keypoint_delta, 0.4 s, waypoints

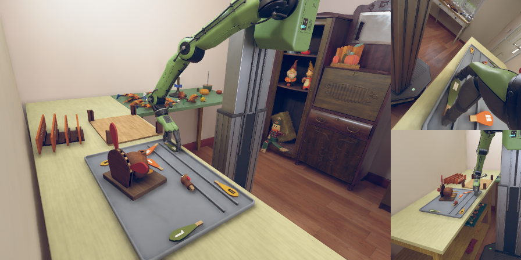R -87 468 972, 1 100 -2, 66 -2 -75, 96, tips 15 -12 123, 23 103 125, 6 106 125, -10 40 66. Base. Camera 495, 2 37 93, 100 -6 0

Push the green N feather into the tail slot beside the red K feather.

R502509501495499498495499498t500500500i499502500m500500500r500500500
